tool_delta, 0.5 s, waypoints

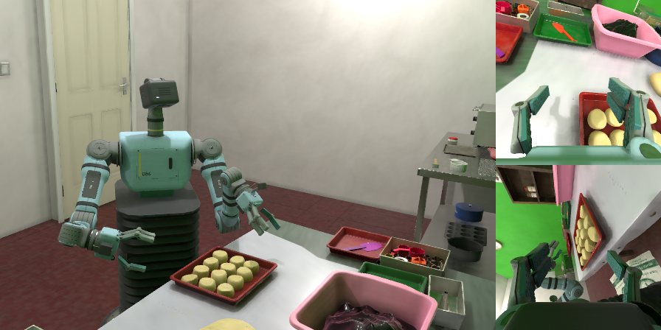R -280 674 1333, 96 26 6, -26 97 -2, 95. L 105 646 1499, 61 59 -53, -50 -23 -83, 97. Camera 781, 1 27 96, 100 -4 0

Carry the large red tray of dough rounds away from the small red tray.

R501489495501500500515 L508499495501504500513
